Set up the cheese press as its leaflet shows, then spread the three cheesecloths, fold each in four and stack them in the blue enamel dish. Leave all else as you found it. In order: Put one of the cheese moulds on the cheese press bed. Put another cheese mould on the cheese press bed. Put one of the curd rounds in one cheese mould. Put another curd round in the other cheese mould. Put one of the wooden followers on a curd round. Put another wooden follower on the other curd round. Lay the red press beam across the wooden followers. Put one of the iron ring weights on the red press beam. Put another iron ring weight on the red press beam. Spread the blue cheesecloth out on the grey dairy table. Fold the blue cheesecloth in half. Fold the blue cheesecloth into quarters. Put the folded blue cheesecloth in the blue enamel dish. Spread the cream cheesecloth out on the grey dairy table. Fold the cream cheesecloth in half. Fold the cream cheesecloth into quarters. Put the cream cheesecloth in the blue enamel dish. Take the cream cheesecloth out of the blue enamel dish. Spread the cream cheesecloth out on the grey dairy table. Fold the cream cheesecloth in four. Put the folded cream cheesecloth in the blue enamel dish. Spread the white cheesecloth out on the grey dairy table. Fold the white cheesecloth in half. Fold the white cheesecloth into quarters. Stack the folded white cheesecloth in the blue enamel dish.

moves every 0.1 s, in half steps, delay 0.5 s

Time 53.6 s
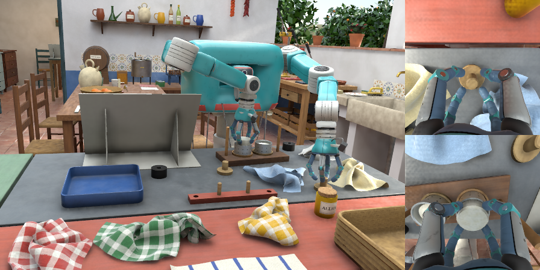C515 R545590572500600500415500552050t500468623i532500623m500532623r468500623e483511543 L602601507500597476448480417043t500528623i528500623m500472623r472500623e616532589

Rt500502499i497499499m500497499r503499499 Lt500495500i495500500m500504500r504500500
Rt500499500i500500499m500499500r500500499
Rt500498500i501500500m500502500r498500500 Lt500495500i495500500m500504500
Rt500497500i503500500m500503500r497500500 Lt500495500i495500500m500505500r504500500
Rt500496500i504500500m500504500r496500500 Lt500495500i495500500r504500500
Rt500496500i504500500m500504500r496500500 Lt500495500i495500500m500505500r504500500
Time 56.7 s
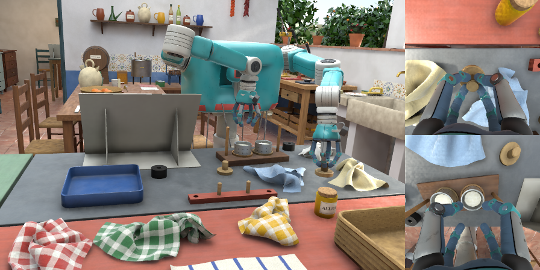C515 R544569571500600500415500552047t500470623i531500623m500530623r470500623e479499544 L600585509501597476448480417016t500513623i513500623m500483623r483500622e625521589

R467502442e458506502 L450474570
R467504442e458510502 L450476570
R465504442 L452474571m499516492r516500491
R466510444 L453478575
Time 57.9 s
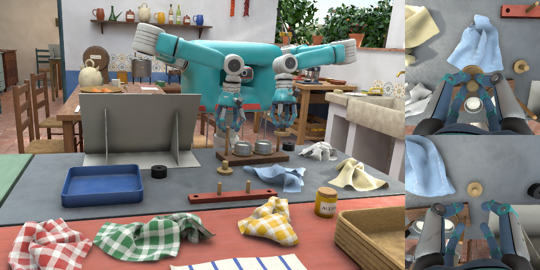C515 R526573538500600501415500552046t500471623i530500623m500530623r470500623e455502545 L573568554501597476448480417016t500513623i513500623m500483623r483500622e638503595

R501560504 L483528560i485499492m498516492r516499491
R500552502 L491546537i485499492m498516492r516499491
R500540502 L496546517i485499492m498516492r516499491e496528493
R500528502 L499536506i485499492m498516492r516499491e497520495
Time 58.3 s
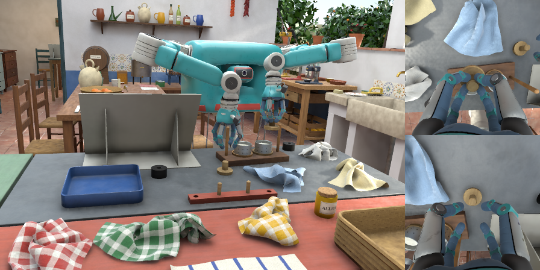C515 R525588537500600500415500552046t500471623i530500623m500530623r470500623e457511544 L568568572501597476448480417016t500513623i513500623m500483623r483500622e637502595

R500514502 L500518502i485499492m498516492r516499491e500510498
L498506501i485499492m498516492r516499491
Li485499492m498516492r516499491
L500496500i485499492m498516492r517499491
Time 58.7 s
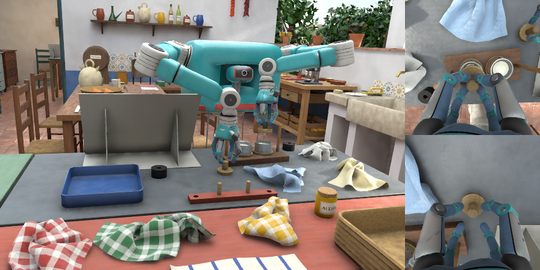C515 R525600537500600500415500553046t500471623i530500623m500530623r470500623e459518543 L565576581501597476448480417016t500513623i513500623m500483623r483500622e635507593

Li485499492m498516492r517499491
Li485499492m498516492r517499491
L500500502i485499492m498516492r517499491
L500504502i485499492m498516492r517499491
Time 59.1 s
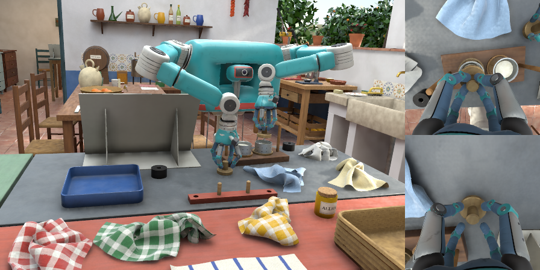C515 R525602537500600500415500553046t500471623i530500623m500530623r470500623e459519543 L565579581501597476448480417016t500513623i513500623m500483623r483500622e634508592

L499510504i485499492m498516492r517499491
L499516504i485499492m498516492r517499491
L499518504i485499492m498516492r517499491
L500518502i485499492m498516492r517499491
L500518502i486499492m498516492r517499491
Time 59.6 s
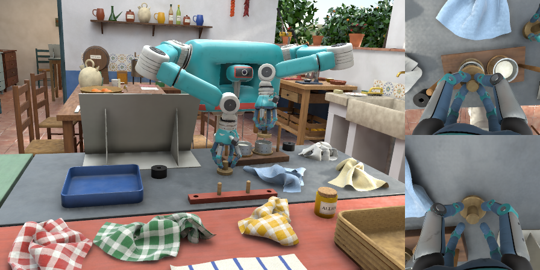C515 R525602537500600500415500553046t500471623i530500623m500530623r470500623e459519543 L565579581501597476448480417016t500513623i513500623m500483623r483500622e634509592

L500516502i486499492m498516492r517499491
L500512502i486499492m498516492r517499491
L500510502i486499492m498516492r517499491
Li486499492m498516492r517499491
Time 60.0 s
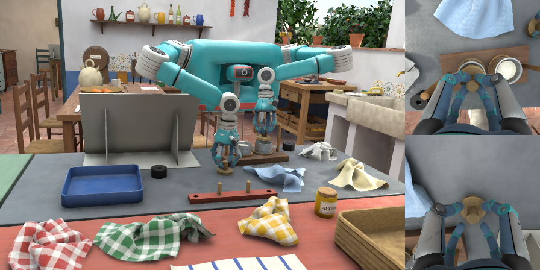C515 R525602537500600500415500553046t500471623i530500623m500530623r470500623e459519543 L565583581501597476448480417016t500513623i513500623m500483623r483500622e634512592

Li486499492m498516492r517499491
L501500502i486499492m498516492r517499491
Li486499492m497516492r517499491
Li486499492m497516492r517499491
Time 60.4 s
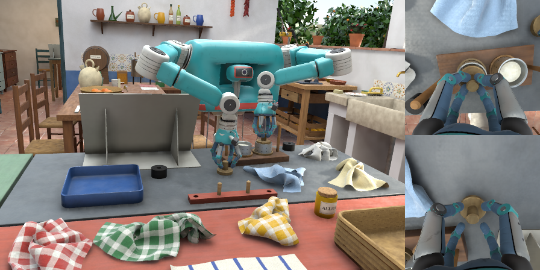C515 R525602537500600500415500553046t500471623i530500623m500530623r470500623e459519543 L565587581501597476448480417016t500513623i513500623m500483623r483500622e634514592

Lt499490495i486499492m497516492r517499491
Li486499492m497516492r517499491
Rt500505500i495500500m500495500r505500500 Lt500493497i490499495m498512495r512499494
Lt500498499i497500499m499503499r504500499
Rt500505500i494500500m500495500 Lt500501500i501500500m500499500r499500500
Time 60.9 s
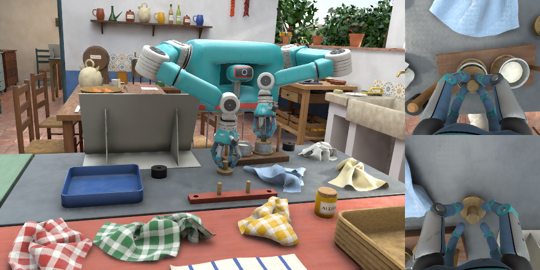C515 R525602537500600500415500553046t500471623i530500623m500530623r470500623e459519543 L565588581501597476448480417016t500513623i513500623m500483622r483500622e634514592

Rt500505500i494500500m500495500r505500500 Lt500502500i502500500m500498500r498500500
Rt500505500i494500500m500495500r505500500 Lt500503500i503500500m500497500r497500500
Rt500505500i494500500m500495500r505500500 Lt500505500i505500500m500496500r496500500
Rt500505500i494500500m500495500r505500500 Lt500509500i510500500m500491500r491500500
Rt500505500i494500500m500495500r505500500 Lt500508500m500494500r493500500
Rt500505500i494500500m500495500r505500500 Lr497500500
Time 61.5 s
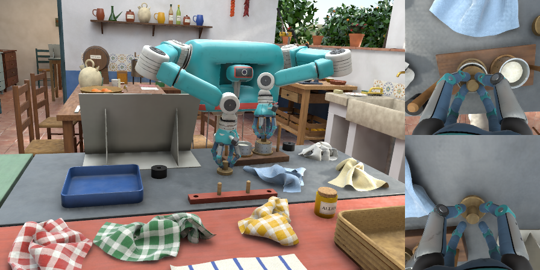C515 R525602537500600500415500553035t500476623i524500623m500525623r475500623e459519543 L566588581501597476448480417020t500515623i515500623m500482623r481500623e634514592

Rt500505500i494500500m500495500r505500500
Ri498500499m500494500r505500500
Rt500503498i494500497m500495498r505500498
Rt500508496i487500493m500489494r511500494
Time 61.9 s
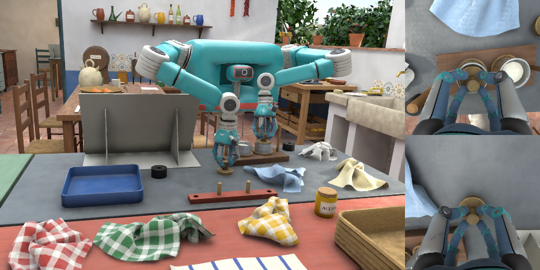C515 R525602537500600500415500553023t500482623i517500624m500519623r481500623e459519543 L566588581501597476448480417035t500523623i523500623m500475623r475500623e634515592

Rt500512493i481500490m500483490r517500490 Lr500500501
Ri482500490
hold
hold
L498482500t500505500i505500500m500495500r495500500
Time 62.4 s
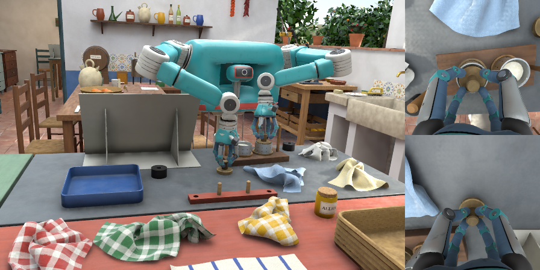C515 R525602537500600500415500553018t500485624i515500624m500516624r484500624e459519543 L566588581501597476448480417038t500525623i526500623m500474623r475500623e634515592

R500494502 L498464500504500501500t500513500i513500500m500487500r487500500
R500478502 L500444502506500501500t500520500i520500500m500480500r479500500
R500458500 L500432502508500500500i517500500
R500436500 L500426502508500500500
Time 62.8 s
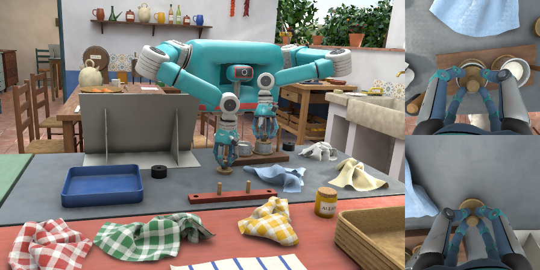C515 R525602537500600500415500553016t500486623i514500623m500516623r484500623e459519543 L566588581501597476448480417038t500525623i526500623m500474623r474500623e634514592

R501422502 L502428500508500500500e506450510
R505416505 L517434498508500500500
R512418511e503450503 L532444496508500500500t500501500
R528426521 L551464494508500502500
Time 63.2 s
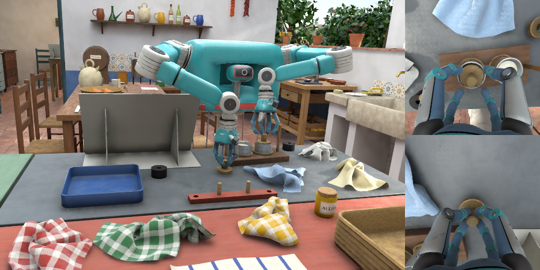C515 R525599537500600500415500553016t500486623i514500623m500516623r484500623e458517543 L565579581501598479448482416066t500540624i539500623m500461623r461500624e635508593

R544440531 L565484495508500502500
R554456540 L569496494506500499500
R559466545 L570498492506500499500
R557472553 L570498492506500499500
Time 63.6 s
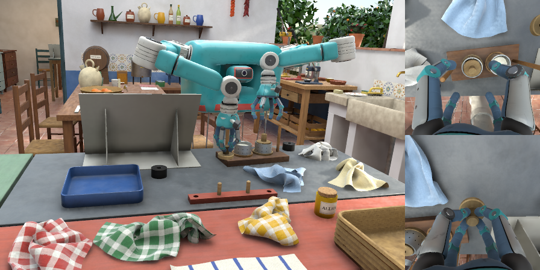C515 R526583538501600500415500553016t500486623i514500623m500516623r484500623e457507544 L568565581501599485448488416078t500546623i546500623m500454623r453500624e639499596

R553476560 L571498495506500499500
R537484569 L571498495504500499500
R521490575 L570498492504500499500
R505498580e530486505 L568498492506500499500
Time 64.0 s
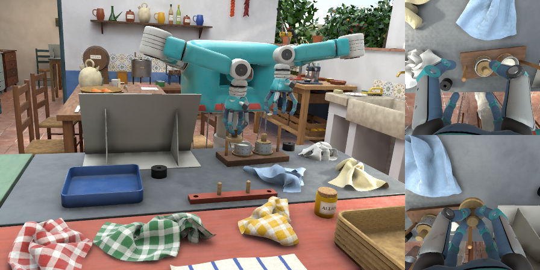C515 R536572545500600500415500552016t500486623i514500623m500516623r484500623e466502543 L581562579500600490448492415079t500547623i546500623m500454623r453500624e652499604

R495508577e526492504 L567498494506500499500
R492528556 L565496495504500499500
R495546530 L557496495504500499500
R497548512 L542498496
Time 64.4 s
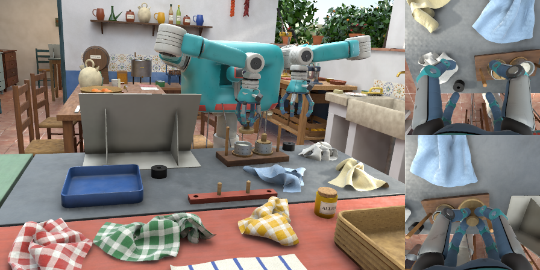C515 R545568558500600500415500552016t500486623i514500623m500516623r484500623e476500544 L597562577500600494448495415079t500547623i546500623m500454623r453500624e662500614

R499534504 L532498497502500500500
R500516502 L516498500
hold
R500498502
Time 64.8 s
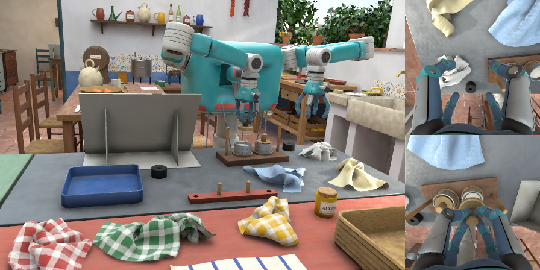C515 R545573572500600500415500552016t500486623i514500623m500516623r484500623e481501544 L611562576500600498448499415079t500547623i546500623m500454623r453500624e668500622

hold
R500498502
R500502502
R498508501
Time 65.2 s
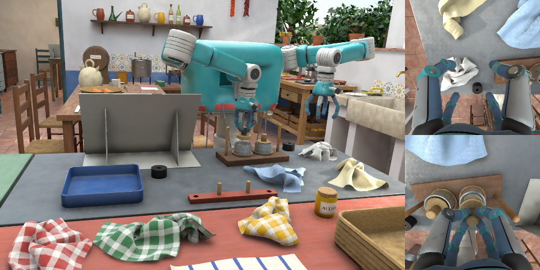C515 R545579572500600500415500552016t500486623i514500623m500516623r484500623e482505543 L616562575500600500448500415079t500547623i546500623m500454623r453500624e669500624

R498512501
R500516502
R500518502
R500518502
